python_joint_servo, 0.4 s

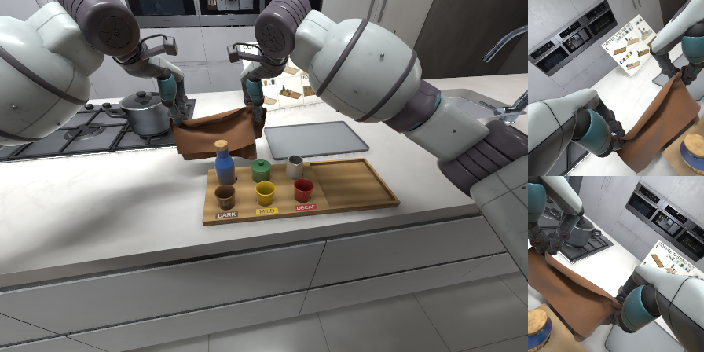R joints 109 27 -62 100 57 -88 42, 794 24 1092, 0 -1 -100, 93 36 0, 0, tips 19 48 153, 31 62 155, 6 62 154. L joints 102 50 -51 112 59 -93 46, 755 229 1107, 0 0 -100, -100 4 0, 0, tips 21 -46 154, 33 -61 155, 6 -59 154. Torso joints 403. Base. Head 0 42. Camera 231 0 1361, 74 0 -67, 0 -100 0
right.servo_j([1.896, 0.470, -1.075, 1.741, 0.990, -1.536, 0.733])
right.gripper.move(0.000)
right.move_thumb(0.019, 0.048, 0.153)
right.move_index(0.031, 0.062, 0.155)
right.move_middle(0.006, 0.062, 0.154)
left.servo_j([1.780, 0.881, -0.885, 1.949, 1.024, -1.632, 0.808])
left.gripper.move(0.000)
left.move_thumb(0.021, -0.046, 0.154)
left.move_index(0.033, -0.061, 0.155)
left.move_middle(0.006, -0.059, 0.154)
torso.move(0.403)
base.move(0.000, 0.000, 0.000)
head.move(-0.002, 0.732)

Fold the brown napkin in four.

right.servo_j([1.889, 0.490, -1.068, 1.744, 0.996, -1.530, 0.716])
right.move_thumb(0.025, 0.077, 0.141)
right.move_index(0.028, 0.041, 0.146)
right.move_middle(0.007, 0.055, 0.150)
left.move_thumb(0.025, -0.077, 0.141)
left.move_index(0.028, -0.042, 0.146)
left.move_middle(0.007, -0.051, 0.149)
